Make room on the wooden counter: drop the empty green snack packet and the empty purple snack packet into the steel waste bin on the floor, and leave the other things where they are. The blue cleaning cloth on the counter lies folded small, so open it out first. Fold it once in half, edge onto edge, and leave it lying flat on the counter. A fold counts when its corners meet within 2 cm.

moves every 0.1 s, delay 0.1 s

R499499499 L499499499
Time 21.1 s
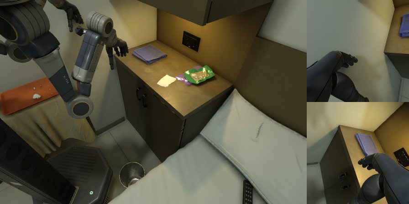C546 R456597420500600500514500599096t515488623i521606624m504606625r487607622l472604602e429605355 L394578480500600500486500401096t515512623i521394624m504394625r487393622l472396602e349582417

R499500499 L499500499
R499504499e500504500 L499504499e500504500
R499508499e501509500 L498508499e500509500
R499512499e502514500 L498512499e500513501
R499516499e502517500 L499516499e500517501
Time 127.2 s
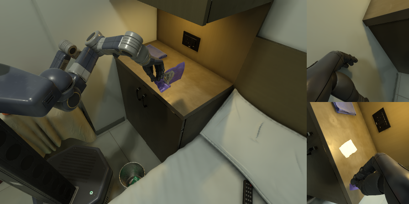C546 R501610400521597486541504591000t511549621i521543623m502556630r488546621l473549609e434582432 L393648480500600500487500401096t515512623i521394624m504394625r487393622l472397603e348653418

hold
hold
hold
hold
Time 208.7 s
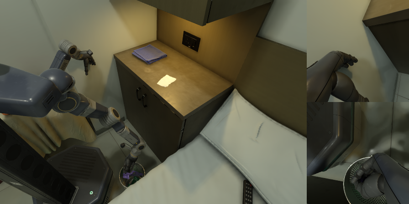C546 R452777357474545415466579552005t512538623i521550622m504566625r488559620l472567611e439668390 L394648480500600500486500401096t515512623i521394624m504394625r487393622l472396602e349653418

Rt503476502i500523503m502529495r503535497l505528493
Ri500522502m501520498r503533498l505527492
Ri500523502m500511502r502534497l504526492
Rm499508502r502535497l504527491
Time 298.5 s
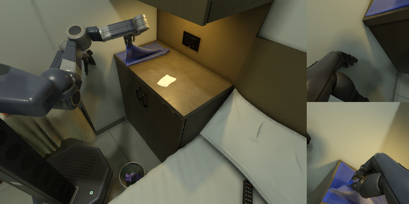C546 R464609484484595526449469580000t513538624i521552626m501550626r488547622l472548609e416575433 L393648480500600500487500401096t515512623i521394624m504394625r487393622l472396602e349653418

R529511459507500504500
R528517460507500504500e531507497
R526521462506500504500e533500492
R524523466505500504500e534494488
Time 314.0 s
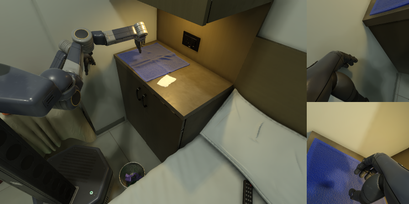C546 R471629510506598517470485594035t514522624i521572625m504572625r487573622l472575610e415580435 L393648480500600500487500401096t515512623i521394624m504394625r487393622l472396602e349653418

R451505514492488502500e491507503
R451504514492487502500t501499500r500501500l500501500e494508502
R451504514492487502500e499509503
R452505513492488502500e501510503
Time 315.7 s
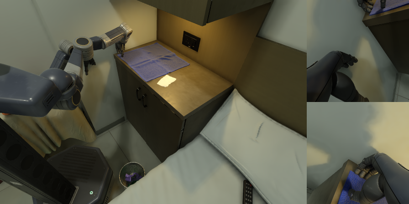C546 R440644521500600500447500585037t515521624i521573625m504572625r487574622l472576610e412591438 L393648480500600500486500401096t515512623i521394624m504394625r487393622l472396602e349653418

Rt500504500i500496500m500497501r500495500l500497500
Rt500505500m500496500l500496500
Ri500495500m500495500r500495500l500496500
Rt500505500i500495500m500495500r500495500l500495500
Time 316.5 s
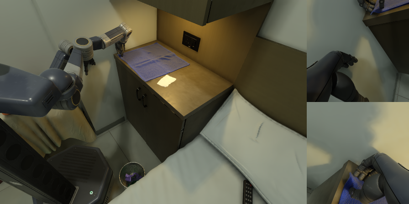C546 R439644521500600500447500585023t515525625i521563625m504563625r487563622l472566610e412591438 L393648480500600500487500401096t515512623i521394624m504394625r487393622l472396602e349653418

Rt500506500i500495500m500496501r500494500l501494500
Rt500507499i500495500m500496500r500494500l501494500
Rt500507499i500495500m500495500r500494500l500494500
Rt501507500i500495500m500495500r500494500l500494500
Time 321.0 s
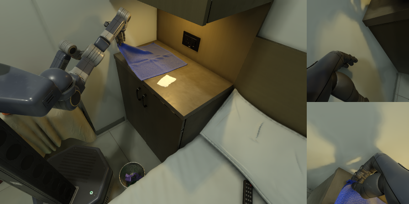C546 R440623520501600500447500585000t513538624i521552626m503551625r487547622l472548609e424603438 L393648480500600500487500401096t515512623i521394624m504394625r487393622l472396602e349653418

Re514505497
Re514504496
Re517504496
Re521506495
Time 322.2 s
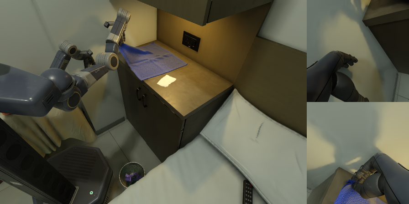C546 R440623519500600500447500585000t513538624i521552626m503551625r487547622l472548609e443607432 L393648480500600500487500401096t515512623i521394624m504394625r487393622l472396602e349653418

R522475461508500505500
R525475456509500505500
R525477456508500505500
R526481455508500506500
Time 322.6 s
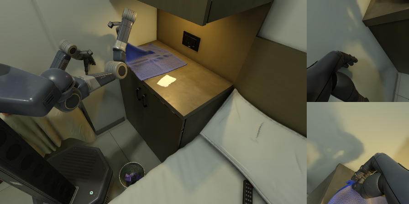C546 R450613504493599512447486584000t513538624i521552626m503552625r487547622l472548609e454619424 L394648480500600500487500401096t515512623i521394624m504394625r487393622l472396602e349653418

R527487454508500506500
R528494453508500505500e519522475
R528502454508500505500e518525471
R528510454507500505500e519526465
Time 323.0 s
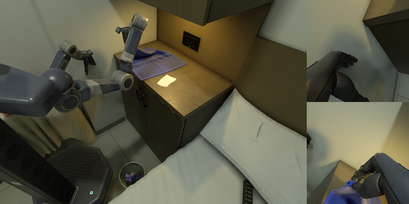C546 R462609485485596525449471581000t513538624i521552626m503552625r487547622l472548609e462630413 L393648480500600500487500401096t515512623i521394624m504394625r487393622l472396602e349653418

R527517456507499505500e519527457
R525522459506499504500e516526454
R521526464505500504500e507526460
R517530469504500503500e502525464
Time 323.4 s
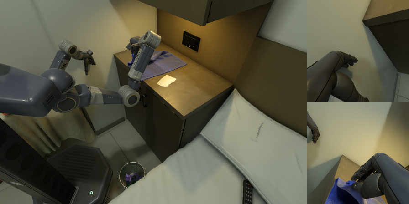C546 R474617467479592534451460577000t513539624i521552626m503552626r487547622l472548609e469642394 L394648480500600500487500401096t515512623i521394624m504394625r487393622l472396602e349653418

R514532475e497522471
R511534480501500500500e492520480
R509535484e489520485
R508535486e489518487
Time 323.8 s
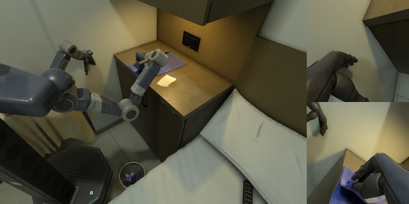C546 R480632457477590538452456576000t513539624i521552626m503552626r487547622l472548609e466652383 L393648480500600500487500401096t515512623i521394624m504394625r487393622l472396602e348653418

R506527489
R502512494
hold
hold
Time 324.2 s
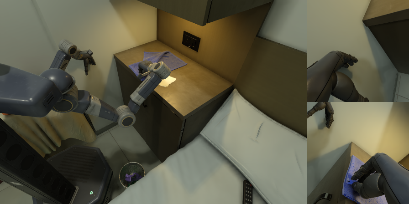C546 R482641453477590538452456576000t513539624i521552626m503552626r487547622l472548609e463655381 L394648480500600500487500401096t515512623i521394624m504394625r487393622l472396602e348653418

R497499501498500500500
R495499502497500499500
R494499503497500498500
R494499503498500498500t507536481m502488494r500501499l500501500
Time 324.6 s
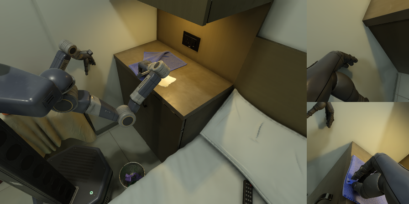C546 R481641454478591535452459577000t513539624i521552626m503552626r487547622l472548609e464655381 L394648480500600500487500401096t515512623i521394624m504394625r487393622l472396602e349653418

R495499501t506527488i498485493m502494496r500505500l499505501
Rt503506497i499501498m501505499r500510500l499512501
R499499499t503491500i501511499m501512499r500520502l500517501
Rt503487501i503514500m501512500r500515501l500512500
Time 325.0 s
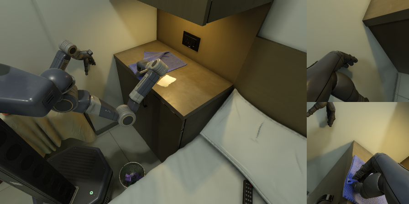C546 R480641455479592534451460578001t513540623i519556626m503556625r487553622l471556610e464655382 L393648480500600500487500401096t515512623i521394624m504394625r487393622l472396602e349653418

Rt502486502i502510499m501510500r500508499
Rt500493501i500505500m501504501r500502499l501504499
Rt500499500i500499499m500500501
Ri499498500m500499500
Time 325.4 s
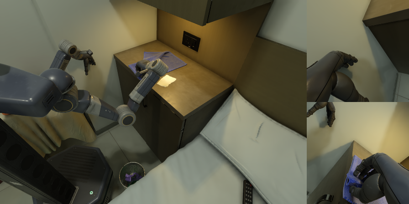C546 R480641455479592534451460578025t515527624i521567625m504567625r487565622l472567609e464655382 L393648480500600500487500401096t515512623i521394624m504394625r487393622l472396602e348653418

Rt500501500
hold
hold
R499483501499500499500t500499500i500502500m500501500r500502500l500501500
R499468504t500498500m500502500r500503500l500502500e516480505
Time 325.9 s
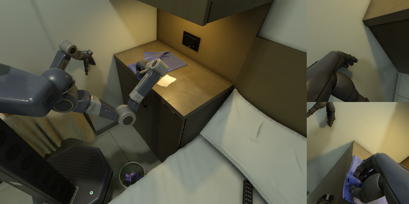C546 R480641455479592533451461578023t515528624i521565625m504566625r487566622l473568609e465653382 L393648480500600500487500401096t515512623i521394624m504394625r487393622l472396602e348653418

R500469519501500495500e517476510
R501479535501499490500t500498500i500502500m500502500l500502500
R501487547501499488500
R501493551501500487500r500501500
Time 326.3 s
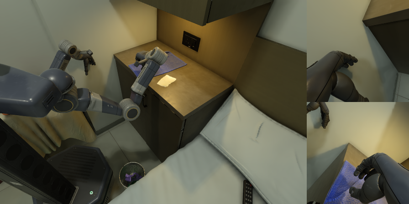C546 R481629466488594533447466577027t515526624i521568625m504568625r487568622l473570609e470642390 L393648480500600500487500401096t515512623i521394624m504394625r487393622l472396602e349653418

R501496551501500486500t500499500m500501500l500501500
R501497551502499486500t500498500i500502500m500502500r500502500l500502500
R501500552502499486500
R502502552502500486500t500498500i500502500m500502500r500502500l500502500
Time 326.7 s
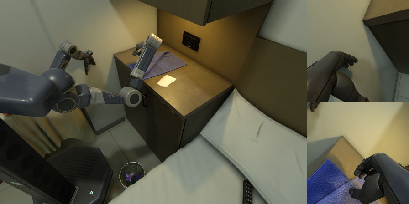C546 R482628489506594535440476576030t515524624i521569625m504570625r487570622l472572609e470632402 L393648480500600500487500401096t515512623i521394624m504394625r487393622l472396602e349653418

R502504551502500485500
R502506551502499485500t500498500i500502500m500502500r500502500l500502500e490473527
R502507551502499486500
R502506548502500487500
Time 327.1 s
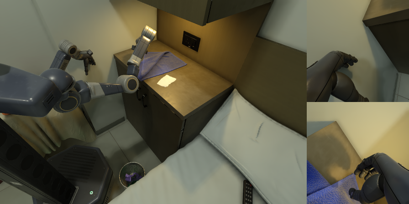C546 R484630512525590536435488575034t515523624i521571625m504572625r487572622l472574609e464620415 L393648480500600500487500401096t515512623i521394624m504394625r487393622l472396602e349653418

R500503529501500491500
R499501509
R500500499
hold
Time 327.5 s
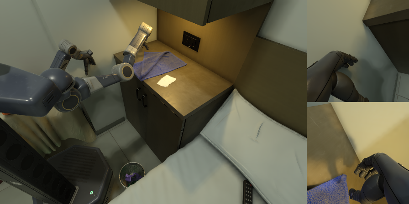C546 R485632523534586537434494575035t515522624i521572625m504572625r487573622l472574609e461615420 L393648480500600500486500401096t515512623i521394624m504394625r487393622l472396602e349653418

R499502500
R501518506502498499500
R502533512503496498500
R501531509502497498500
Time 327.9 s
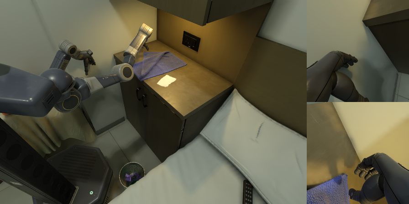C546 R486637525534585539432493573035t515522624i521572625m504572625r487573622l472574609e459617421 L393648480500600500487500401096t515512623i521394624m504394625r487393622l472396602e349653418

R500518503
R499507499
hold
Rt502499500
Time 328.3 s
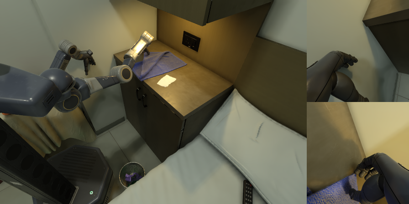C546 R486644527535584541431493572035t513522624i521572625m504572625r487573622l472574609e458618421 L393648480500600500487501401096t515512623i521394624m504394625r487393622l472396602e349653418

Rt502504500i500496500m500496500r500495500l500495500
Ri500495500m500495500r500494500
Rm500495500r500494500l500494500
Rt502504500i500495500m500495500r500494500l500495500
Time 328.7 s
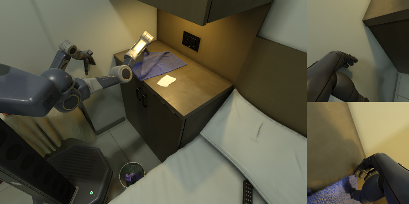C546 R486644527535584542431493572029t514524624i521569625m504568625r487567622l472570609e458618421 L393648480500600500487500401096t515512623i521394624m504394625r487393622l472396602e349653418

Rt501504500i500495500m500495500r500494500l500495500
Ri500494500m500495500r500494500l500495500
Rt501504500i501494500m500495500r500494500l500495500
Rt501504500i501493499m500495500r500494500l500495500
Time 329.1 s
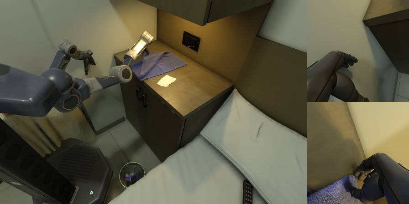C546 R486644527535584542431493572021t514527624i521565626m504562625r487560622l472563609e458618421 L393648480500600500487500401096t515512623i521394624m504394625r487393622l472396602e349653418

Rt501505500i500492499m500495500r500494500l500495500
Rt501505500i500492499m500495500r500494499l500495500
Rt501505500m500495500r500494499l500495500
Rt501505500i500494500m500495500r500494500l500495500
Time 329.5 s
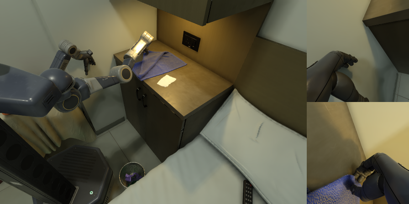C546 R486644527534584542431492572010t514532624i521559626m504556626r487552621l472557609e458618421 L393648480500600500487500401096t515512623i521394624m504394625r487393622l472396602e349653418

Rt501505500i500494500m500495500r500495500l500495500
Rt500506500i500493500m500494500l501495500
Rt500506500i500491499m500494500l501495500
Rt500507499i500490497m500495499
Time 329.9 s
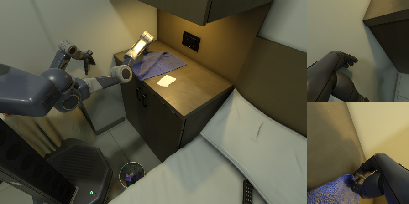C546 R486643527534584542431492572003t515535625i521556627m504551627r487548621l472551609e458618421 L393648480500600500487500401096t515512623i521394624m504394625r487393622l472396602e349653418

Rt500509499
Rt502518494i499488496m500494497
Rt504531486i498481492m501490494
Rt506542477i498474488m502486492
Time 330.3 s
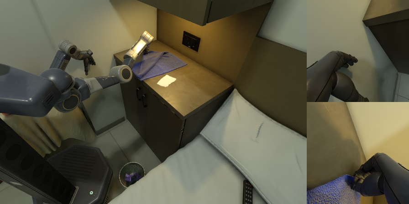C546 R486643527534584542431492572000t515537625i521553626m504549626r487548621l473549609e458618421 L393648480500600500487500401096t515512623i521394624m504394625r487393622l472396602e349653418

Ri497475488
hold
Rm502493496
Rt506538479m501496498
